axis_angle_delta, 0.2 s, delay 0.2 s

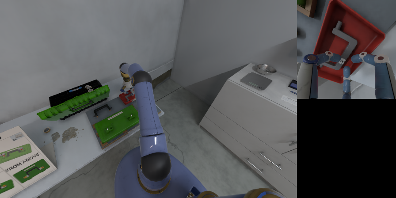R 614 -276 47, 1 -5 -100, 99 -13 1, 28, tips 0 -24 133, 18 11 132, -18 12 132. Base. Camera -2 96 725, 49 -47 -73, -69 -72 0

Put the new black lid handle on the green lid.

position: -1.9 5.2 3.7; rotation: 0.07 -0.66 -0.75 20.3; gripper: 2.9; thumb: 0.0 0.1 0.0; index: 0.1 0.0 0.1; middle: -0.1 0.0 0.1
